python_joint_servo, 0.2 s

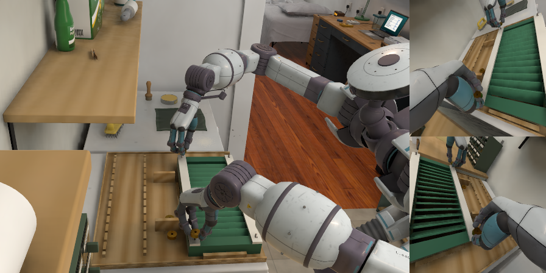R joints 140 58 -96 109 98 -56 1, 743 -173 97, 0 1 -100, 65 76 1, 19, tips 21 37 153, 34 77 154, 9 77 154. L joints 134 64 -89 108 99 -60 -7, 739 245 89, 0 1 -100, -64 77 1, 18, tips 22 -38 152, 33 -76 154, 9 -78 154. Torso joints 270. Base. Camera 873 1059 825, -14 -87 -48, -99 12 7
right.servo_j([2.443, 1.008, -1.669, 1.900, 1.711, -0.972, 0.025])
right.gripper.move(0.019)
right.move_thumb(0.021, 0.037, 0.153)
right.move_index(0.034, 0.077, 0.154)
right.move_middle(0.009, 0.077, 0.154)
left.servo_j([2.342, 1.115, -1.553, 1.880, 1.735, -1.046, -0.121])
left.gripper.move(0.018)
left.move_thumb(0.022, -0.038, 0.152)
left.move_index(0.033, -0.076, 0.154)
left.move_middle(0.009, -0.078, 0.154)
torso.move(0.270)
base.move(0.000, 0.000, 0.000)

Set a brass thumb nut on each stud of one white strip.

right.servo_j([2.443, 1.007, -1.669, 1.899, 1.711, -0.973, 0.025])
right.gripper.move(0.004)
right.move_thumb(0.022, 0.046, 0.151)
right.move_index(0.033, 0.073, 0.153)
right.move_middle(0.009, 0.071, 0.152)
left.servo_j([2.338, 1.112, -1.554, 1.876, 1.734, -1.044, -0.123])
left.gripper.move(0.003)
left.move_thumb(0.022, -0.050, 0.149)
left.move_index(0.033, -0.071, 0.152)
left.move_middle(0.009, -0.070, 0.152)
